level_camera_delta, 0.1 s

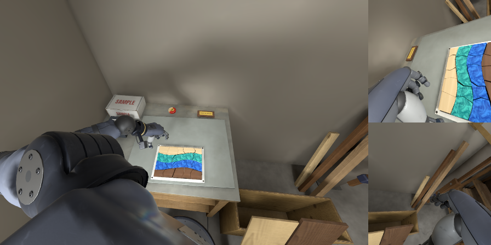R 559 298 24, 0 100 0, 64 0 77, 96, tips 15 -12 123, 21 106 124, 4 106 125, -13 107 122, -28 104 102. L -124 603 378, 0 100 -1, -81 0 -58, 47, tips 15 -4 124, 15 -89 125, 6 -43 74, -10 -40 66, -21 -39 60. Head 40 50. Camera 736, 0 77 64, 100 0 0

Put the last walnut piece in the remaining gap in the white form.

done
